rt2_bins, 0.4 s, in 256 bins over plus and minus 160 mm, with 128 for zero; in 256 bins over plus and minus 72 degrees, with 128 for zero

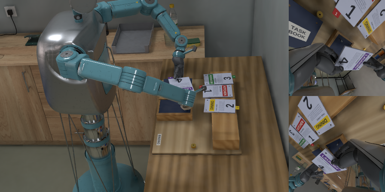R 497 -62 1014, -22 98 -4, 3 -3 -100, 0, tips 16 39 124, 21 53 125, 4 53 125. L 452 59 1010, -20 -98 0, 1 0 100, 21, tips 15 -29 124, 21 -65 125, 4 -65 125. Base. Camera 599 -1634 2138, -15 80 -58, 99 11 -10

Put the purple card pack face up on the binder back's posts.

0 128 128 128 128 128 128 255 128 128 128 128 128 128 128 128 128 128 128 128 128 128 128 234 128 122 128 128 134 128 128 134 128 128 128 128
